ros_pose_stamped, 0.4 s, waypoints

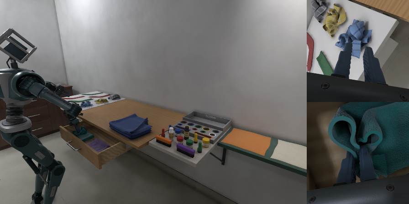R 343 -136 740, 19 -21 -96, 0 -98 22, 8. L 456 270 992, 79 -19 -58, -61 -29 -74, 20. Base. Camera -189 -1526 1403, 71 64 -29, 66 -75 -1
right_pose: {position: {x: 0.3429, y: -0.1363, z: 0.7398}, orientation: {x: 0.990, y: 0.013, z: 0.095, w: 0.108}}
right_gripper: {position: 0.0078}
left_pose: {position: {x: 0.4561, y: 0.2704, z: 0.9923}, orientation: {x: -0.687, y: 0.563, z: -0.413, w: 0.201}}
left_gripper: {position: 0.0199}
base: {forward: 0.0000, left: 0.0000, turn_left: 0.000}

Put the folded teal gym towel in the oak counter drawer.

right_pose: {position: {x: 0.3421, y: -0.1291, z: 0.7407}, orientation: {x: 0.996, y: 0.003, z: 0.086, w: 0.038}}
right_gripper: {position: 0.0288}
left_pose: {position: {x: 0.4560, y: 0.2701, z: 0.9925}, orientation: {x: -0.687, y: 0.563, z: -0.413, w: 0.201}}
